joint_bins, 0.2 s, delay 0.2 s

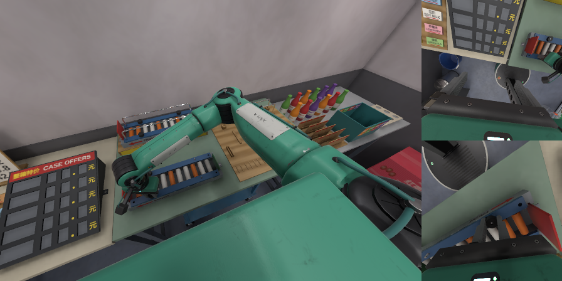R joints 82 0 -105 102 -102 78 -54, 401 123 895, 1 0 -100, 37 93 0, 23. L joints 19 104 -1 132 112 -94 41, 352 414 1173, 0 0 -100, 0 -100 0, 110. Torso joints 689. Base. Head -22 50. Camera 126 -26 1476, 59 -24 -77, -37 -93 0

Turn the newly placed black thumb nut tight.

122 129 134 128 124 134 204 35 128 128 128 128 128 128 128 255 128 128 128 128 128 128
